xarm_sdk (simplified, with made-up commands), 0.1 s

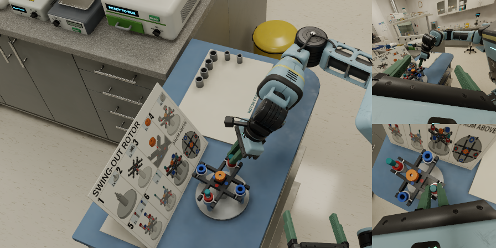R 584 -182 1044, 52 6 -85, 12 -99 0, 16. L 425 116 1226, 6 -100 -7, -93 -3 -37, 110. Base. Camera 616 591 2296, 7 -59 -81, -99 4 -11
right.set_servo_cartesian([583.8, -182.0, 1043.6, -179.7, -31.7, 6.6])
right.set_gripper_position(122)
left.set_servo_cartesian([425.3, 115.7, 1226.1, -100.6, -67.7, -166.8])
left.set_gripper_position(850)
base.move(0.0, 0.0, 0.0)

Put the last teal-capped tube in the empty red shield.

right.set_servo_cartesian([582.8, -182.3, 1042.3, -179.7, -31.7, 6.6])
right.set_gripper_position(77)
left.set_servo_cartesian([425.1, 115.8, 1226.3, -100.5, -67.6, -166.8])
base.move(0.0, 0.2, 0.0)
